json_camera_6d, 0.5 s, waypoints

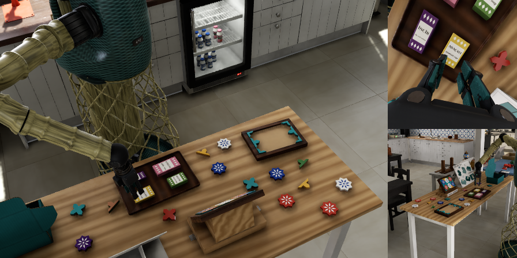R -237 241 1592, 16 64 75, 68 48 -55, 35. Base. Camera 2134, -6 -71 -70
{"arm": {"position": [-0.237, 0.241, 1.592], "rotation": [0.711, -0.602, 0.363, 0.685, 0.478, -0.550], "gripper": 0.035}, "base": [0.000, 0.000, 0.000]}

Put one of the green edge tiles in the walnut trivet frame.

{"arm": {"position": [-0.279, 0.251, 1.602], "rotation": [0.841, -0.513, -0.170, 0.261, 0.661, -0.703], "gripper": 0.035}, "base": [0.000, 0.000, 0.000]}
